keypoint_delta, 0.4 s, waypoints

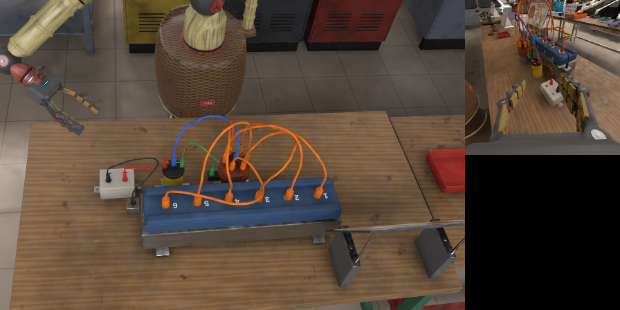R -317 1207 1057, 83 44 -34, -37 -2 -93, 80. Base. Camera 2262, 9 78 62, 99 -11 0

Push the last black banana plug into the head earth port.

done
